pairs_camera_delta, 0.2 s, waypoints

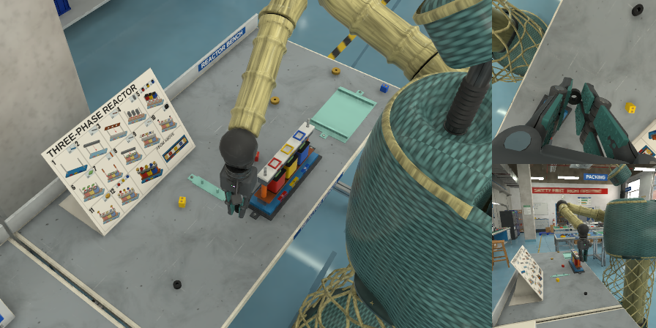R -19 109 1325, -1 64 77, -94 -28 22, 17. Base. Camera 1253, 0 -64 -77

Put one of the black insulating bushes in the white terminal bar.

position x=+24 y=-45 z=+5 rotation rx=+0.2 ry=+0.3 rz=-0.2 grip=-8 | base forward=+0 left=+0 turn_left=+0.0
